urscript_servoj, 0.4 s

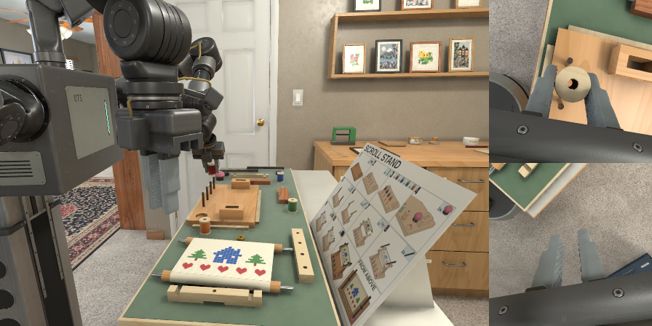R joints 147 54 -134 125 -79 29 -81, 400 -399 264, -1 0 -100, 79 -61 0, 18. L joints 118 8 -131 128 -75 8 100, 421 261 127, 7 49 -87, 99 -14 0, 31. Torso joints 713. Base. Camera 490 -741 399, 5 97 -24, 100 -6 -1
servoj([2.5725, 0.9493, -2.3326, 2.1776, -1.3755, 0.4989, -1.4222]) # right
rq_move(214) # right
servoj([2.0586, 0.1433, -2.2865, 2.2368, -1.3050, 0.1366, 1.7381]) # left
rq_move(183) # left
set_torso([0.713])
set_base([0.000, 0.000, 0.0000])

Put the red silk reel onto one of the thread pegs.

servoj([2.0462, 0.1844, -2.3207, 2.2453, -1.3150, 0.0926, 1.7100]) # left
rq_move(206) # left
set_base([0.000, 0.000, 0.0003])
